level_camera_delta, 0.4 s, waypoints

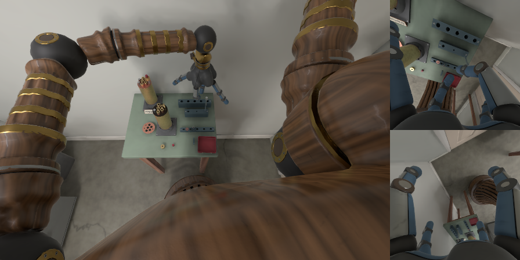R 665 403 282, 0 100 0, -93 0 -37, 195, tips 0 -110 179, 109 0 179, 0 109 179, -109 0 179. L 24 604 487, -3 100 -1, 40 2 92, 14, tips 0 18 177, 144 0 159, 0 -16 176, -140 0 162. Base. Camera 829, 0 91 42, 100 0 0

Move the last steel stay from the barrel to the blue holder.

R499499500 L417467469501484499493t500495498i496500504m500507497r499500498 B500500500
